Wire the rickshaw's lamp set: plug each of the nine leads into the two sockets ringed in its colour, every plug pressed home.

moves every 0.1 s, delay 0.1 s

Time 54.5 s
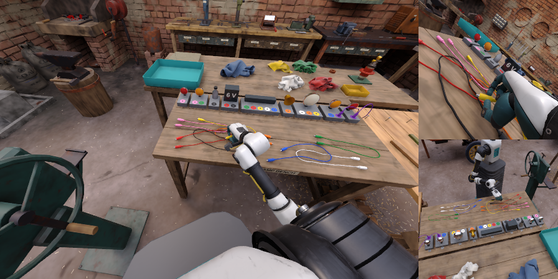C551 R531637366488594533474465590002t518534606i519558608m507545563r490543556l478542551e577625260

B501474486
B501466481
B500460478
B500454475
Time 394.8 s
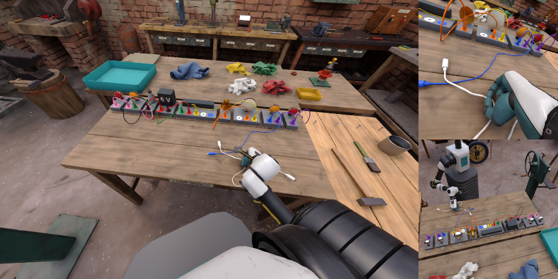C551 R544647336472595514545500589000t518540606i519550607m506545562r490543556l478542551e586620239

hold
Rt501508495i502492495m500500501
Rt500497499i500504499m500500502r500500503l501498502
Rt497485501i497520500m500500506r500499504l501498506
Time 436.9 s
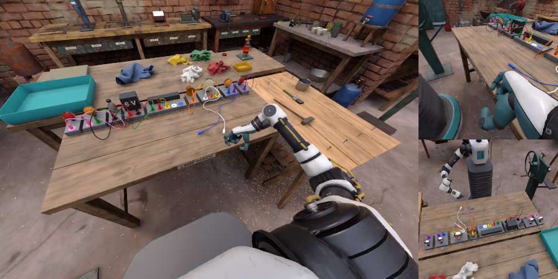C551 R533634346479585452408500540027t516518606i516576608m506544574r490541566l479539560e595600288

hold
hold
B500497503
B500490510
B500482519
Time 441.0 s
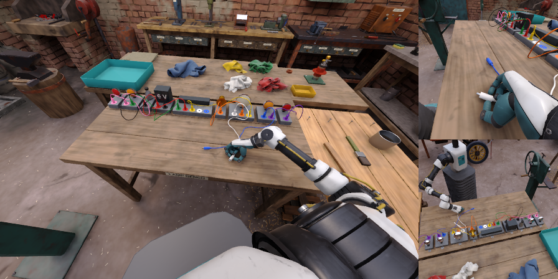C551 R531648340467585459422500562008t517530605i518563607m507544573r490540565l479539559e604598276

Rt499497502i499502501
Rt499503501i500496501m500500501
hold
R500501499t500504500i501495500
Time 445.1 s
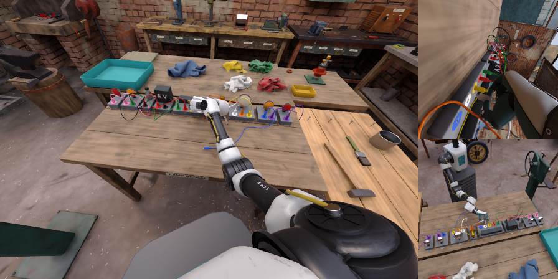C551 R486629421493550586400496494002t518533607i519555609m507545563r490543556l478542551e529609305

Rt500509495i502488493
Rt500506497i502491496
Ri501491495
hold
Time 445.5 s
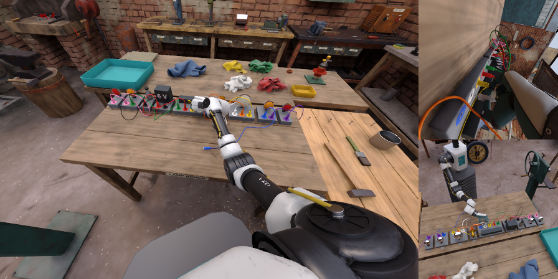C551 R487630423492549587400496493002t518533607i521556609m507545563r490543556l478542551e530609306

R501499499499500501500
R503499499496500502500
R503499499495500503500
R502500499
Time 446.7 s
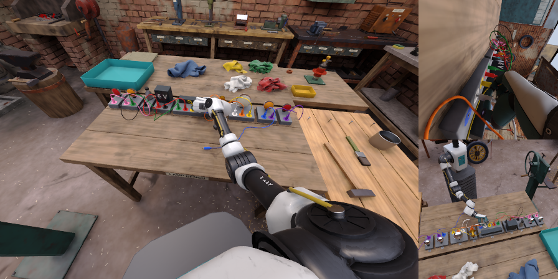C551 R488633423491552585400492494002t518533607i519556609m507545563r490543556l478542551e531608307

Rt501512494i503486492
R500503498t501513493i503484491
R500505498
R500507498t502513493
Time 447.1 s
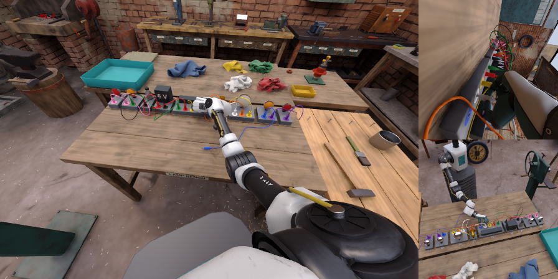C551 R488633423491552585400492494002t517533607i519555609m507545563r490543556l478542551e531608307

R501508498i503484490
R501508498
R501507497
R501507497
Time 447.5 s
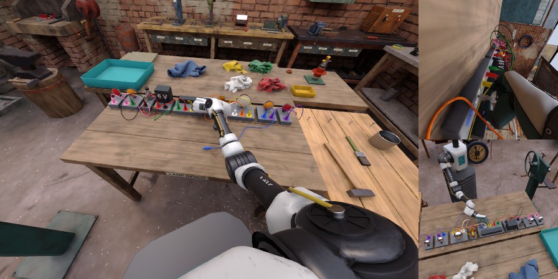C551 R488634424491552585401492494002t517533607i518555609m507545563r490543556l478542551e531608308

hold
hold
R500503498i503485491
R499500499t502508496i502491494m500499503r500499502l500499501
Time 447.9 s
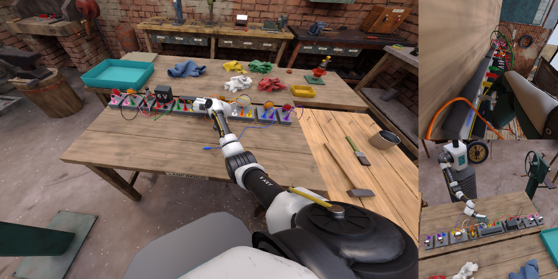C551 R488634423491552585401492494002t516533607i518555609m507545563r490543556l478542551e531608308

R499499499t501501499i500502497m500498507r500499504l501499503
R500499499t501497499i499508498m500500508r500498508l501498508
R500495499500500502500t500496500i499509499m500501507l500499505
R501490499500500505500t500495500i499507500m500500505
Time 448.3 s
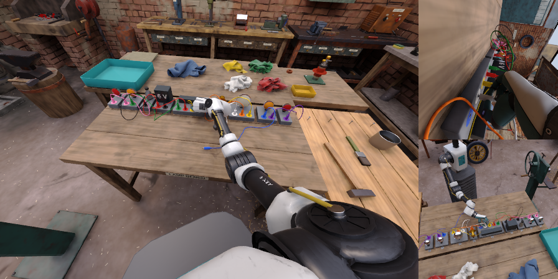C551 R488634423491553584400492494005t517532606i518561607m507544570r490541562l479540556e531608307

R502487500500500507500i500503500r500500502l500500502
R502488500500500507500t500499500r500500502
Rt500501500i500499500
hold
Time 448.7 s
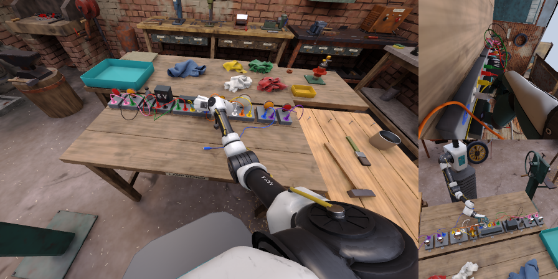C551 R488631423487552584401484494011t517528606i518566607m507543574r490541565l478540558e533608308

Rl500499501
hold
Rt500504500i500495500
R499496498500499501500
hold
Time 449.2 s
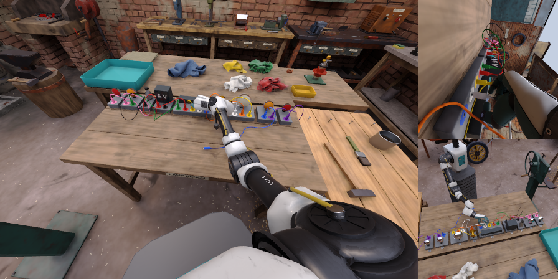C551 R488630424486552584402483494008t517530606i518564608m507543574r490541566l478539560e533608308

R499496498t500502500i500495500
Rt500502500
Rt500502500i500496500
Rt500502500i500498500
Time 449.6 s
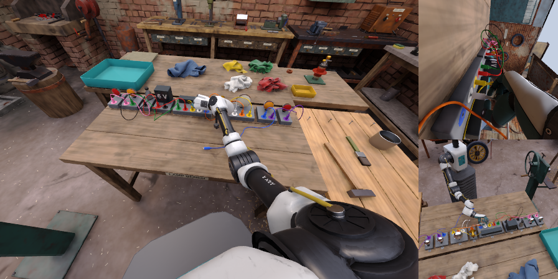C551 R488630423485552584402482493001t517534606i518558608m507543574r490541566l478539560e534608308

R499499499t500503500
Rt500498500
Rt501502498i501495498m500500499r500500499l501501499
R500499498499500500500t501504497i501493497m500500497r500500497l501501497
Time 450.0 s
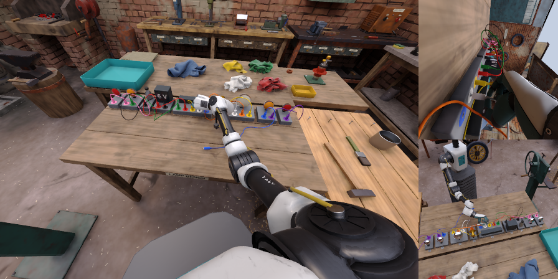C551 R488630423485552584402482493000t517536606i519556608m507543574r490541566l478539560e533607308

R500500498t501504498i501495497
R500501499500500500500i501496498m500500497r500500497l501500497
R500504499t501505498i501495498m500500497r500500497l501500498
R500507498i501495498m500500497l500500498
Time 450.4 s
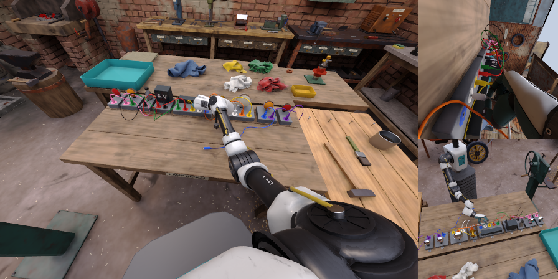C551 R488630424485552584402482493000t517536605i519554607m507543571r490541563l479540557e533607308

R500509498t502506498i501494497m500500497r500500497l500500498
R500512497t502507497m500500497l500500498
R500514497i501493496m500500497r500501497l500501498
R501515496i501492496m500500497l500501498
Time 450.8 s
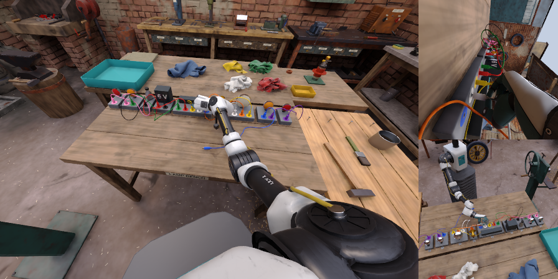C551 R488630424485551584402482493000t516537605i519554607m507543567r491540559l479540554e533607309

R502511497r499501498l500501498
R502512498t503507497m500501498r499501498
hold
Rr500501499l500501499
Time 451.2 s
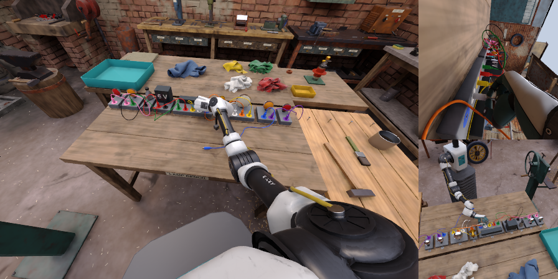C551 R488632424484551584402482493000t516537605i519554607m507544564r490542557l478541552e534607309

hold
hold
R501505498t502504498i501495498r500501500l500500501
R500499498t501495502i499505500m500500504r500499504l501498502
R500497497t500485502i498517501m499499509r500498508l500499504
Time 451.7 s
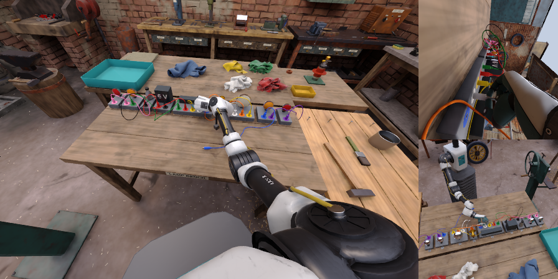C551 R488631424485552584402482493000t516537605i519555607m507544563r490543556l478542551e534607309

R500496494t500481502i497521501m499500508r500499506l500498505
R501492488t500483500i498517500m499500506r500499503
R500488483t500492499m500500504r500500502l500500502
R501489477i500502500r500500502l501500502
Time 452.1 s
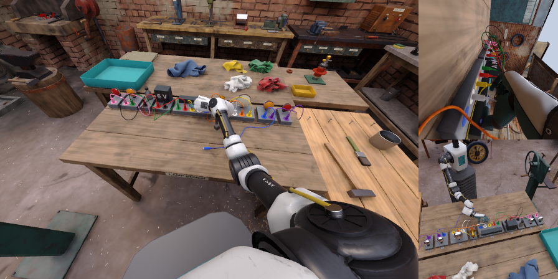C551 R489629419485552584402482493027t516518607i516576607m506544573r490541563l478539557e535611304

R501489473r500500502
R501489470r500500502
R501488472l500500502
R500491481
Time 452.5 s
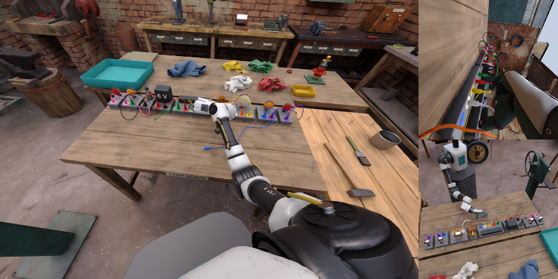C551 R489626410485552584402482493027t516518606i516576608m506543574r490541565l479539558e537617298

hold
hold
hold
hold
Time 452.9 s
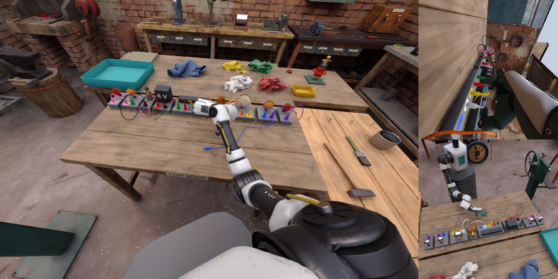C551 R489625407485552584402482493027t516518606i516576608m506543575r490541566l478539560e538619295

R500498499
R500494494
R501489485499500500500
R503482474497501502500
R506478465494502504500
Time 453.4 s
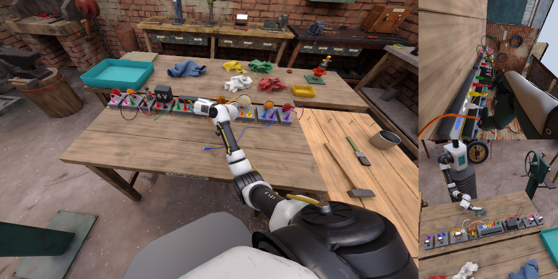C551 R489623405485553584402482493027t516518606i516576608m506543575r490541566l478539560e539620293

R510477461488503508500
R514482463480505512500
R516488465474507514500
R516493465471509515500
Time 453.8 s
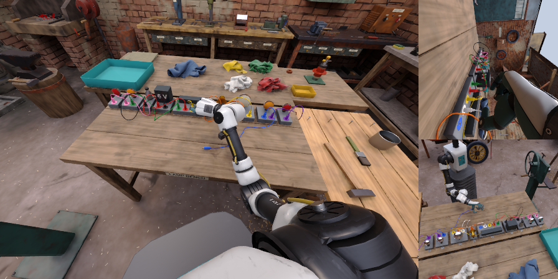C551 R493615390482564575404471502027t516518606i516576608m506543575r490541566l478539560e546624288

R514499465471509514500
R511502464470510513500
R510506462469510512500
R508508462470511511500
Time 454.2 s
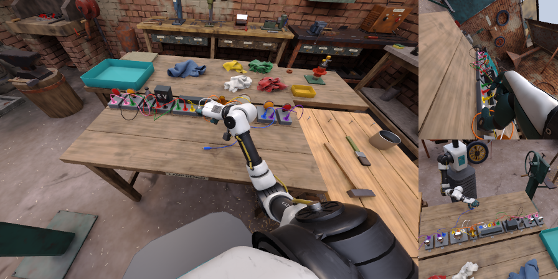C551 R499616374475585546413459529027t516518606i516576608m506543575r490541566l478539560e559623284

R508512461469512510500
R507515460469512509500
R506517461470512507500
R505519460470513506500
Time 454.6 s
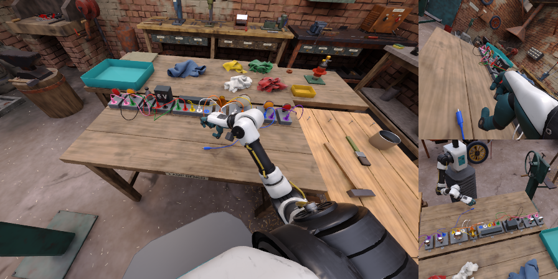C551 R503622355466594507428469562027t516518606i516576608m506543575r490541566l478539560e574622276

R505518464472512506500
R504518468475511505500
R503516474480509503500
R502515480486507502500
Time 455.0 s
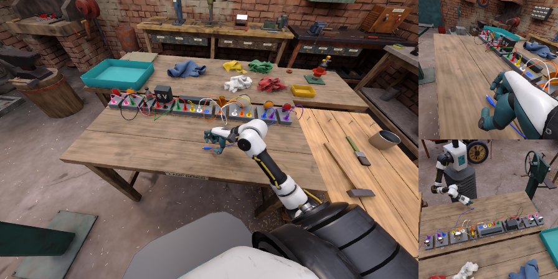C551 R505629342459589481440489579027t516518606i516576608m506543575r490541566l478539560e581620270

R501510488491504501500
R500505494
hold
hold
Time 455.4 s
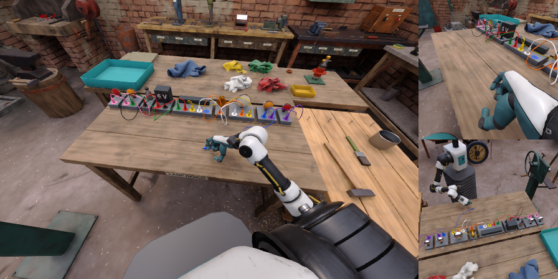C551 R506634336455585471446500584027t516518606i516576608m506543575r490541566l478539560e584620266

R499498500
hold
hold
R498499500
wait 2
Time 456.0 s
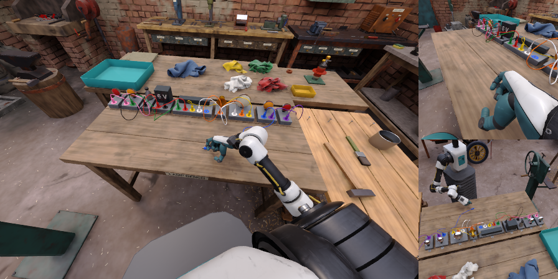C551 R506634336456585471445500584027t516518606i516576608m506543575r490541566l478539560e584620267

hold
R499498500 B502502497
B508508487
B517518472
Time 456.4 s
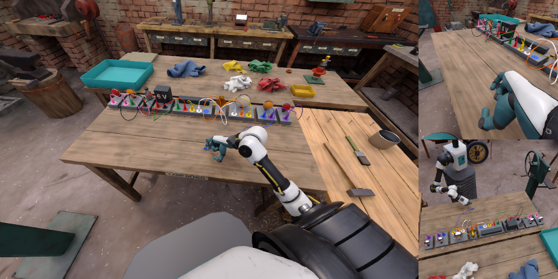C551 R505634336455585471445500584027t516518606i516576608m506543575r490541566l478539560e582620267

B526527456
R494500501 B533534445
B540539434
B544542429
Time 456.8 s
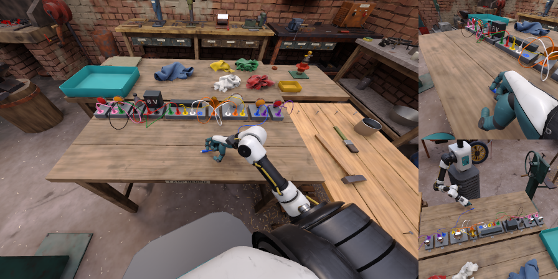C551 R505634336455585471445500584027t516518606i516576608m506543575r490541566l478539560e582621267

B547544424
B546544425
B545543427
B540539434
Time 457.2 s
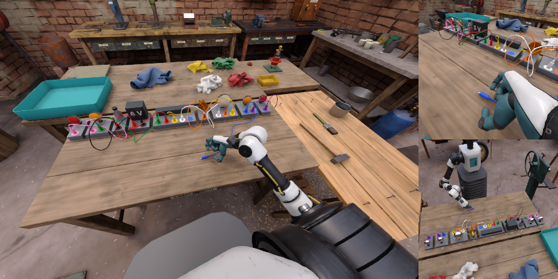C551 R506634336456585471445500584027t516518606i516576608m506543575r490541566l478539560e585620268

B534533444
B526525457
B517517471
B507508486
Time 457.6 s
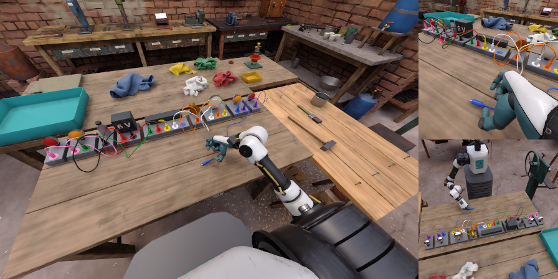C551 R506634336456585471445500584027t516518606i516576608m506543575r490541566l478539560e586619267

hold
hold
hold
hold
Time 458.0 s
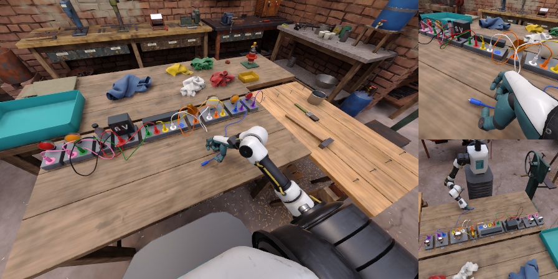C551 R505634336455585471445500584027t516518606i516576608m506543575r490541566l478539560e583620267

hold
hold
hold
hold
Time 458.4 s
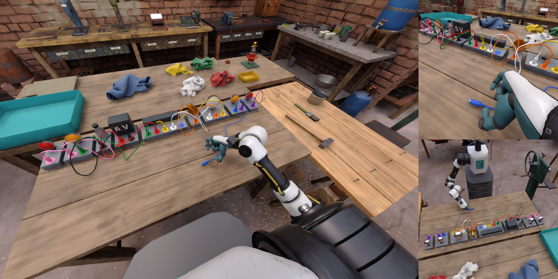C551 R505634336456585471445500584027t516518606i516576608m506543575r490541566l478539560e583620267

R493507495t500502500i500496500
R487516492501500499500t501510500i500495500
R485522490501501498500t501507500i500495500
R487522491t501503500i501495500
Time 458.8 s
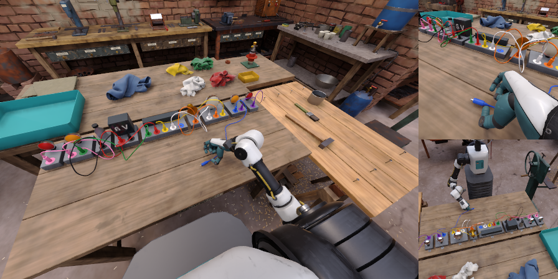C551 R502640334456585472446500584018t516524606i517572608m506543575r490541566l478539560e573627261

R491520493i500495500
R494516496i500496500
R496512498t500502500i500498500
R497508498
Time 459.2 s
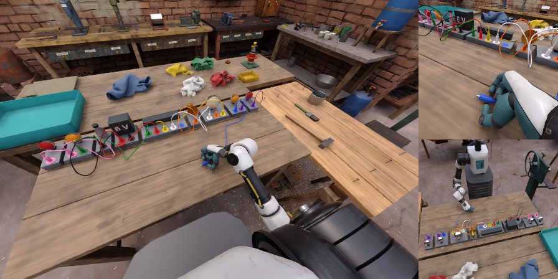C551 R499647332457586472446500584016t517524606i517567608m506543575r490541566l478539560e565630255

Rt500504499i501495498m500500499r500500499l501500499
Rt501510497i502489496m500500497r500500497l501500497
R499500499t501513495i502487494m500500497
Rt500499501i499504502m500500501r500500501l500500501
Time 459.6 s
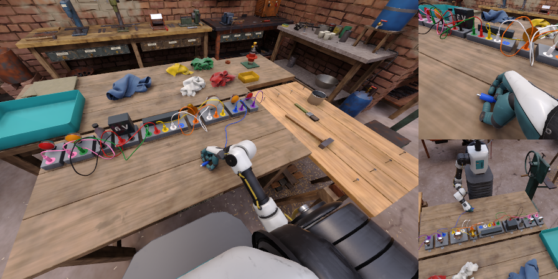C551 R499648332457586472446500584006t518531605i519560605m506543572r490541564l479540558e564630255

Ri498509503l500500502
Rt499493503i498510504m500500503
Ri499505501m500501503
hold
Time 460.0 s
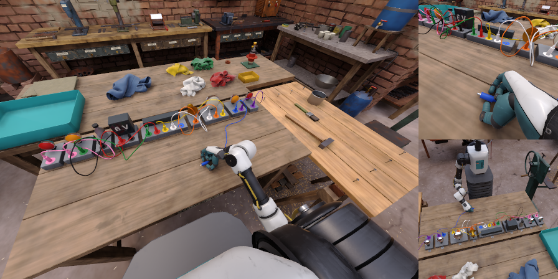C551 R499648332457586472446500584013t517527606i517567608m506543574r490541566l479540559e564631255

hold
hold
hold
hold
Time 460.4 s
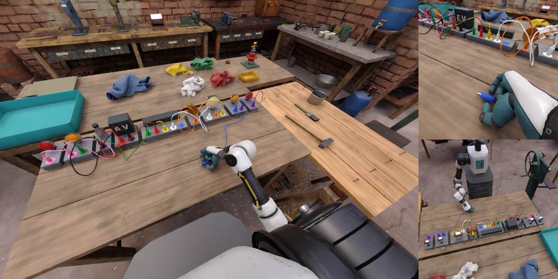C551 R499648332457586472446500584014t517527606i517568608m506544575r490541566l479540559e564630255

Ri500499501m500500501
hold
Ri500499500
Ri500499500
hold
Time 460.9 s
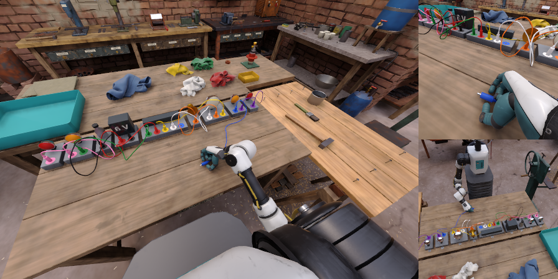C551 R499648332457586473446500584014t517527607i517567608m506544575r490541566l479540559e564631255

Rm499499500
Ri500499500
hold
hold
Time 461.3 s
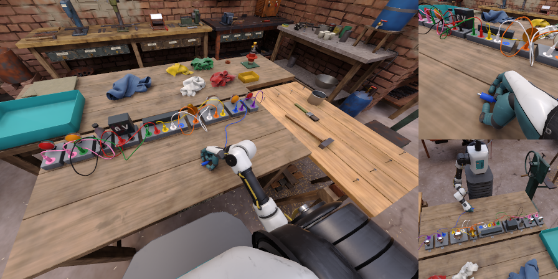C551 R499648332457586472446500584013t517527606i517567608m506543575r490541566l479540559e564631255

hold
hold
Rt499500500m501501500
hold
Ri500500499
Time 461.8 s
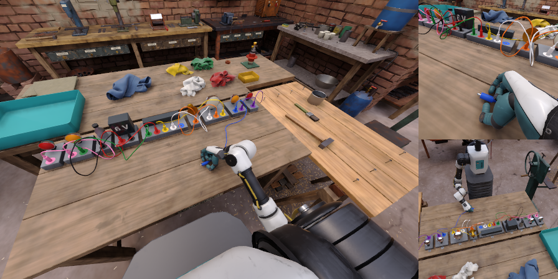C551 R499648332457586472446500584013t517527606i517566608m506543575r490541566l479540559e564631255

hold
hold
hold
Rt500500501i500500501
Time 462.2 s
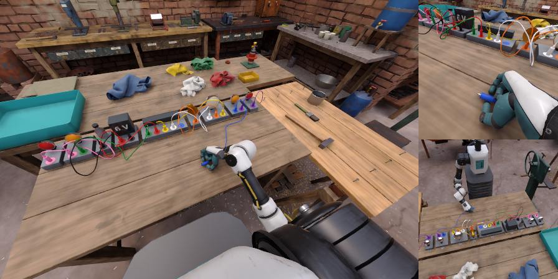C551 R499648332457586472446500584013t517527606i517566607m507544574r490541566l479540559e564631255

hold
hold
hold
hold
Rm499500500
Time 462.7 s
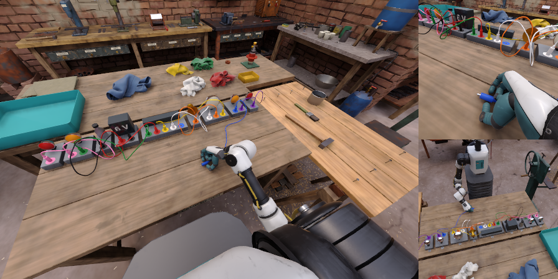C551 R499648332457586472446500584013t517527607i517566608m507544574r490541566l479540559e564630255

hold
hold
hold
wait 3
Rt499500500m501500500
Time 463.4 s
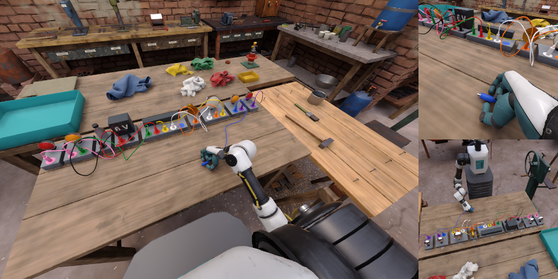C551 R499648332457586472446500584013t517527607i518566608m506544574r490541566l479540559e564630255

hold
hold
hold
hold
hold
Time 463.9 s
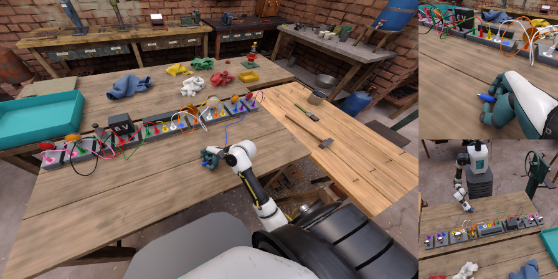C551 R499648332457586472446500584013t517527606i517566608m507544574r490541566l479540559e564630255

hold
Ri500500499
hold
Rm499499500
hold
Ri500500501
hold
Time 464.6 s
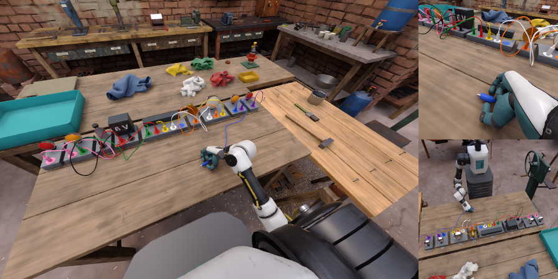C551 R499648332457586472446500584012t517527606i518566607m506543574r490541566l479540559e564630255

Rm500501501
hold
hold
hold
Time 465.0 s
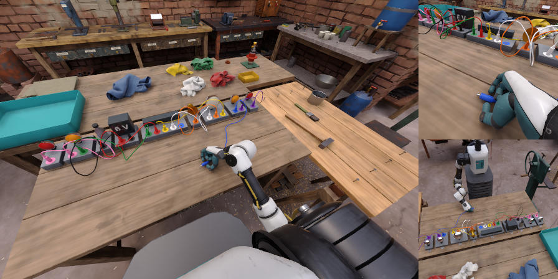C551 R499648332457586472446500584013t517527606i518566608m506543574r490541566l479540559e564631255

hold
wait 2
Rm501500500
hold
Ri499500499
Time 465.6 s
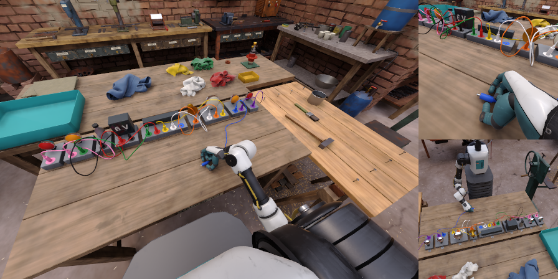C551 R499648332457586472446500584013t517527606i518566608m506544575r490541566l479540559e564631255

hold
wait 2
Ri500500501
Rm499500500
hold
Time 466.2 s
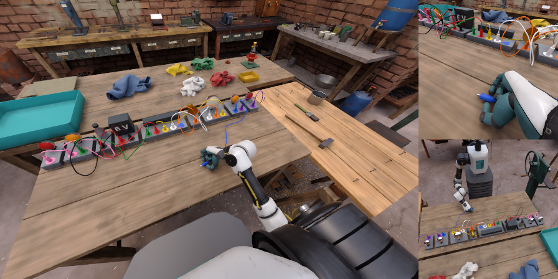C551 R499648332457586472446500584013t517527606i517567608m507543574r490541566l479540559e564631255

R499499500
hold
hold
hold
